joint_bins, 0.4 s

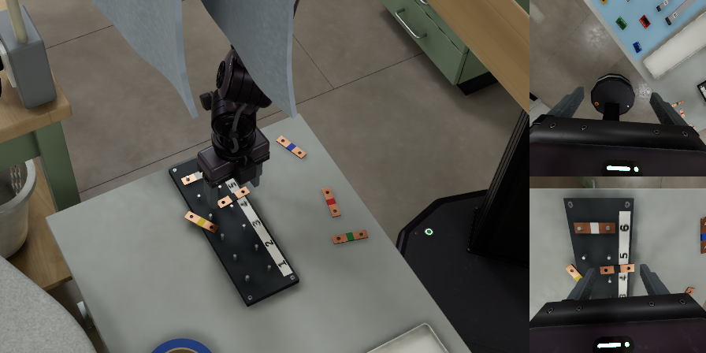R joints -24 116 -29 99 -32 16 57, 319 -560 36, 0 0 -100, -77 64 0, 73. L joints 122 2 -109 74 -84 35 158, 512 -17 309, 0 0 -100, 0 -100 0, 110. Torso joints 738. Camera 1119 -309 1278, -56 -14 -82, -28 96 3

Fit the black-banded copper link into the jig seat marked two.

121 124 135 124 127 127 125 168 128 128 128 127 128 128 128 255 128
